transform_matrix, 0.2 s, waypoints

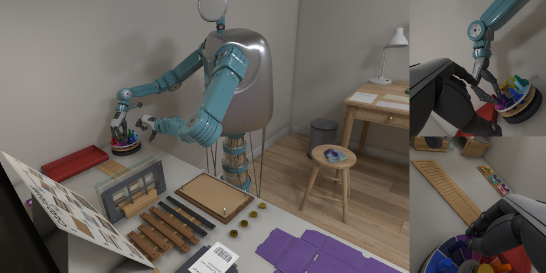R 562 -4 908, -6 6 -100, 56 83 1, 2, tips 15 37 125, 25 53 126, 6 54 125. L 438 80 972, 50 -41 -76, -58 49 -65, 54, tips 16 0 125, 15 -94 125, 6 -43 74. Base. Camera 234 1213 1496, -6 -89 -46, -99 11 -8
right matrix: -0.828 0.558 -0.060 0.562 0.555 0.830 0.057 -0.004 0.082 0.014 -0.997 0.908; gripper: 0.002; thumb: 0.015 0.037 0.125; index: 0.025 0.053 0.126; middle: 0.006 0.054 0.125
left matrix: -0.644 -0.582 0.496 0.438 -0.765 0.494 -0.413 0.080 -0.005 -0.646 -0.764 0.972; gripper: 0.054; thumb: 0.016 0.000 0.125; index: 0.015 -0.094 0.125; middle: 0.006 -0.043 0.074
base: 0.000 0.000 0.000

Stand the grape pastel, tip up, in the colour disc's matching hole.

right matrix: -0.828 0.559 -0.056 0.562 0.556 0.829 0.057 -0.005 0.079 0.016 -0.997 0.907; gripper: 0.000; thumb: 0.017 0.046 0.122; index: 0.022 0.045 0.123; middle: 0.006 0.051 0.124
left matrix: -0.640 -0.582 0.501 0.438 -0.768 0.489 -0.414 0.079 -0.004 -0.650 -0.760 0.972; index: 0.015 -0.095 0.125; middle: 0.006 -0.044 0.074
base: 0.000 0.001 0.000
